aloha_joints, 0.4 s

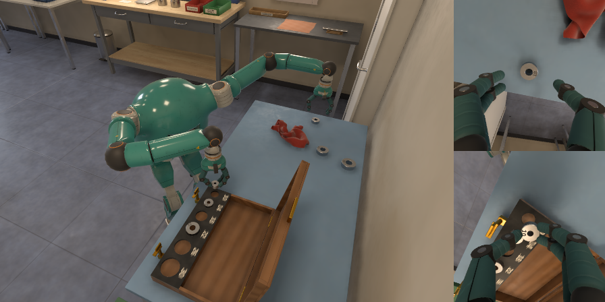R joints 133 50 -77 97 107 -93 5, 490 -30 111, -1 1 -100, 31 95 1, 22, tips 0 -20 145, 12 20 146, -12 19 146. L joints 121 128 -96 73 -76 92 -164, 312 715 86, 1 0 -100, -71 -70 -1, 79, tips 0 49 145, 12 -48 147, -12 -48 147. Torso joints 322. Base. Camera 1128 -369 931, -63 39 -67, 53 85 0
[2.113, 2.228, -1.674, 1.277, -1.322, 1.601, -2.870, 0.63, 0.000, 0.049, 0.145, 0.012, -0.048, 0.147, -0.012, -0.048, 0.147, 2.316, 0.868, -1.349, 1.694, 1.871, -1.616, 0.092, 0.18, 0.000, -0.020, 0.145, 0.012, 0.020, 0.146, -0.012, 0.019, 0.146, 0.322, 0.000, 0.000, 0.000]

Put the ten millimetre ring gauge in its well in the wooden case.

[2.113, 2.228, -1.674, 1.276, -1.322, 1.601, -2.870, 0.63, 0.000, 0.049, 0.145, 0.012, -0.048, 0.147, -0.012, -0.048, 0.147, 2.254, 0.869, -1.368, 1.742, 1.814, -1.563, 0.115, 0.06, 0.000, -0.004, 0.139, 0.012, 0.005, 0.142, -0.012, 0.006, 0.141, 0.322, 0.000, 0.000, 0.000]
